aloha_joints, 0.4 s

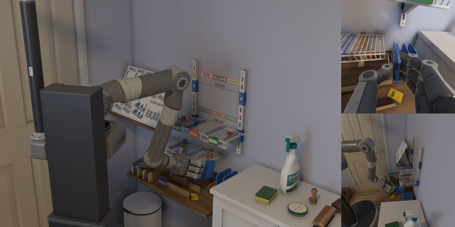R joints 42 79 10 119 40 -101 109, 506 -335 153, 63 -65 -42, -69 -72 7, 0, tips 0 -13 176, 30 10 178, 0 10 178, -30 11 178. Torso joints 930. Base. Camera -1366 -697 1131, 91 25 -34, 26 -97 0
[0.737, 1.382, 0.170, 2.069, 0.705, -1.769, 1.907, 0.00, 0.000, -0.013, 0.176, 0.030, 0.010, 0.178, 0.000, 0.010, 0.178, -0.030, 0.011, 0.178, 0.930, 0.000, 0.000, 0.000]

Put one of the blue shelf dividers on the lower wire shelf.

[0.657, 1.093, 0.281, 2.339, 0.997, -1.640, 1.751, 0.00, 0.000, 0.014, 0.161, 0.030, -0.004, 0.171, 0.000, -0.007, 0.171, -0.030, -0.004, 0.171, 0.930, 0.000, 0.000, 0.000]
